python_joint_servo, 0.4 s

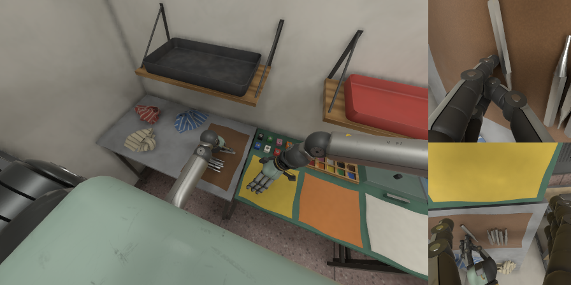R joints 91 29 -122 106 -40 -2 -16, 462 -42 107, 0 34 -94, -100 0 0, 126, tips 0 -75 145, 23 74 147, 0 74 147, -23 74 147. L joints 2 -4 -2 96 6 -72 -12, 581 187 22, 44 -6 -89, -89 12 -45, 0, tips 0 -26 136, 23 -10 155, 0 -33 156, -23 -9 155. Torso joints 781. Base. Head 23 54. Camera 122 28 758, 53 23 -82, 39 -92 0
right.servo_j([1.596, 0.500, -2.135, 1.858, -0.691, -0.038, -0.284])
right.gripper.move(0.126)
right.move_thumb(0.000, -0.075, 0.145)
right.move_index(0.023, 0.074, 0.147)
right.move_middle(0.000, 0.074, 0.147)
right.move_ring(-0.023, 0.074, 0.147)
left.servo_j([0.040, -0.078, -0.040, 1.674, 0.096, -1.251, -0.211])
left.gripper.move(0.000)
left.move_thumb(0.000, -0.026, 0.136)
left.move_index(0.023, -0.010, 0.155)
left.move_middle(0.000, -0.033, 0.156)
left.move_ring(-0.023, -0.009, 0.155)
torso.move(0.781)
base.move(0.000, 0.000, 0.000)
head.move(0.397, 0.950)

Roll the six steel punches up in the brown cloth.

left.servo_j([-0.009, -0.041, -0.100, 1.736, 0.168, -1.281, -0.170])
left.move_thumb(0.000, -0.031, 0.131)
left.move_index(0.023, -0.009, 0.155)
left.move_middle(0.000, -0.022, 0.155)
left.move_ring(-0.023, -0.010, 0.155)
head.move(0.395, 0.948)
